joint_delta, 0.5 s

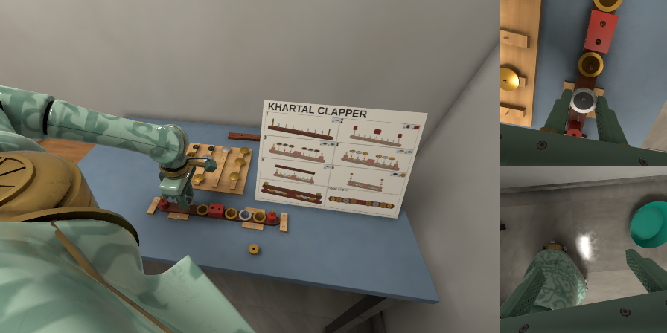R joints 34 -5 116 116 115 121 63, 47 -493 764, -1 0 -100, -72 -69 1, 110. L joints 87 97 -116 125 90 -73 -2, 269 444 878, 0 1 -100, -83 -56 -1, 33. Torso joints 361. Base. Head 43 46. Camera 116 55 1399, 51 48 -72, 68 -73 0

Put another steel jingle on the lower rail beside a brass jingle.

L466460468464442576503467 E499500
